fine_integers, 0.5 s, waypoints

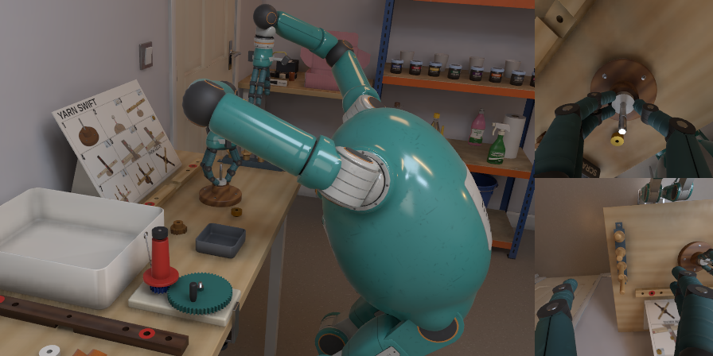R 419 -320 239, 0 0 -100, 0 100 0, 126, tips 0 -75 146, 12 74 147, -12 74 147. L 452 -51 61, 0 1 -100, -71 -70 -1, 23, tips 0 21 145, 12 -19 146, -12 -19 146. Base. Camera 22 1222 617, 21 -90 -38, -97 -25 6
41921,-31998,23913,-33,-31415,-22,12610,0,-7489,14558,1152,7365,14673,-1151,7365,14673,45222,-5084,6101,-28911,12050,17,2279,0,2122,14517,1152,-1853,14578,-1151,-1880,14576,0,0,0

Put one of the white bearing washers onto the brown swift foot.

41917,-32021,23910,-32,-31416,-22,12610,0,-7487,14559,1151,7360,14675,-1151,7360,14675,45225,-5086,6137,-28914,12045,11,2640,0,2332,14553,1152,-2097,14610,-1152,-2172,14608,0,1,0
